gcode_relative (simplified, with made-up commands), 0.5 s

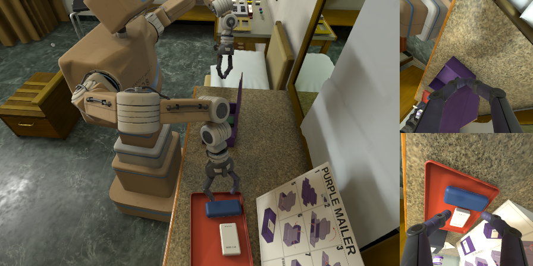R 481 -400 93, 19 -31 -93, 85 53 -1, 57, tips 0 -37 146, 0 36 146. L 407 188 155, 2 -42 -91, 67 67 -30, 0, tips 0 7 146, 0 -7 146. Base. Camera 474 -750 785, -13 65 -75, 98 19 0

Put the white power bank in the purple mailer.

T1 G91 G1 X26.3 Y-92.3 Z-16.5 A0.2 B-0.1 C-14.6 S56.8
T2 G91 G1 X0.1 Y-0.4 Z0.1
